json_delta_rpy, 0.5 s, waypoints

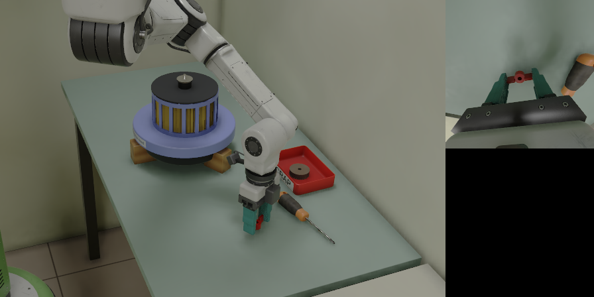R 580 212 27, 0 0 -100, 39 92 0, 50. Base. Camera 760 -981 998, -18 82 -54, 97 24 3

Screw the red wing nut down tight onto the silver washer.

{"arm": {"position": {"x": -33.9, "y": 36.2, "z": 91.9}, "rotation": {"roll": 0.0, "pitch": 0.3, "yaw": 26.8}, "grip": 0.41}, "base": {"forward": 0.2, "left": 0.0, "turn_left": 0.0}}
